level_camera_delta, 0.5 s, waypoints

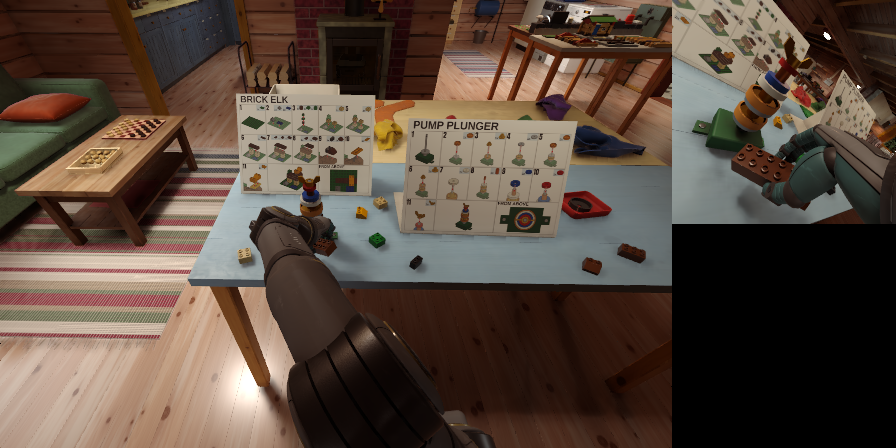R -38 489 474, 3 98 20, 62 -18 77, 27, tips 13 18 104, 20 58 106, 6 58 105. Base. Head -5 42. Camera 1344, 0 67 74, 100 0 0

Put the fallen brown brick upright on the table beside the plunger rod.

R481519505517521538485t501511498i499495499m500495498 B500500500 E500500
